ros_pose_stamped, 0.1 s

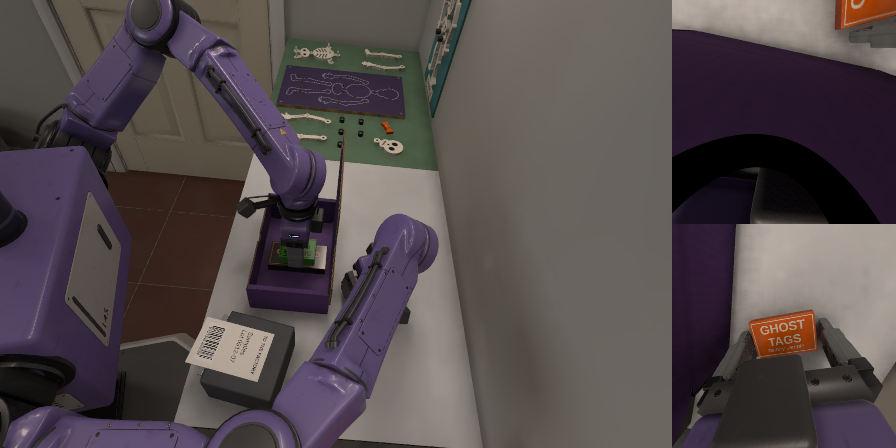R 588 -29 19, -2 26 -97, 100 10 0, 94. L 459 63 40, 0 0 -100, -29 -96 0, 49. Base. Camera 380 -375 669, 21 60 -77, 97 -24 8
right_pose: {position: {x: 0.5883, y: -0.0288, z: 0.0192}, orientation: {x: -0.666, y: -0.734, z: -0.088, w: 0.096}}
right_gripper: {position: 0.0940}
left_pose: {position: {x: 0.4594, y: 0.0633, z: 0.0402}, orientation: {x: -0.989, y: 0.148, z: -0.001, w: 0.001}}
left_gripper: {position: 0.0490}
base: {forward: 0.0000, left: 0.0000, turn_left: 0.000}

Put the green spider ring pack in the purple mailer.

right_pose: {position: {x: 0.5885, y: -0.0288, z: 0.0192}, orientation: {x: -0.666, y: -0.734, z: -0.088, w: 0.096}}
right_gripper: {position: 0.0820}
left_pose: {position: {x: 0.4599, y: 0.0637, z: 0.0404}, orientation: {x: -0.989, y: 0.148, z: -0.001, w: 0.001}}
left_gripper: {position: 0.0680}
